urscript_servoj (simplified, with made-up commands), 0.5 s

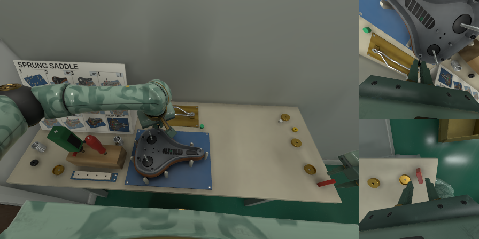R joints 85 93 -119 106 -118 61 -103, 282 -516 67, 0 0 -100, -97 -23 0, 32. L joints 70 29 -90 108 88 -108 141, 428 105 114, 20 9 -98, -43 90 -1, 8. Torso joints 379. Base. Camera 123 4 616, 56 4 -83, 6 -100 0
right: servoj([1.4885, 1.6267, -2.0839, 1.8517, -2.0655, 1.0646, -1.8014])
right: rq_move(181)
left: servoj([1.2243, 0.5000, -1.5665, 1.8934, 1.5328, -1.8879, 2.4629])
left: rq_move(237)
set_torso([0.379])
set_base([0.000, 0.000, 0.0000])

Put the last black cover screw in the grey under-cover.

left: servoj([1.1893, 0.5016, -1.5723, 1.8710, 1.4804, -1.8540, 2.4346])
left: rq_move(243)
